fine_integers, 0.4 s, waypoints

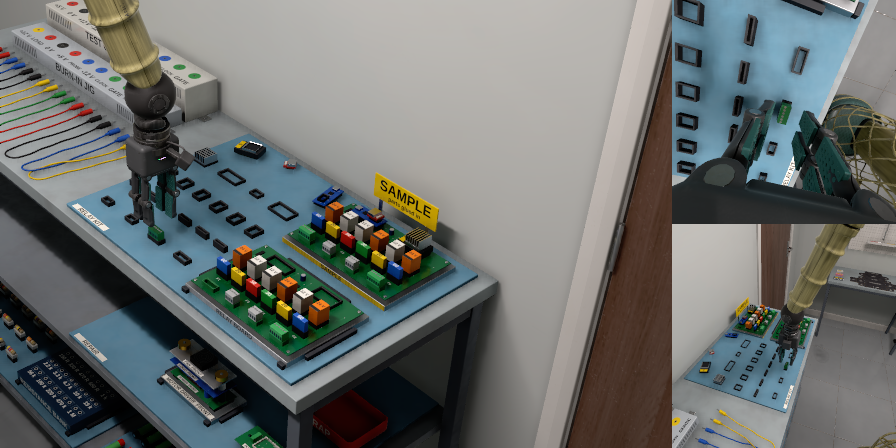R 625 -273 79, -1 0 -100, -100 6 1, 35. Base. Camera -365 -1565 1147, 63 54 -56, 68 -73 6
62525,-27276,7858,21481,-22819,-32,3520,0,0,0

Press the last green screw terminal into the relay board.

62412,-27282,5548,21527,-22721,-77,3518,-1,1,2
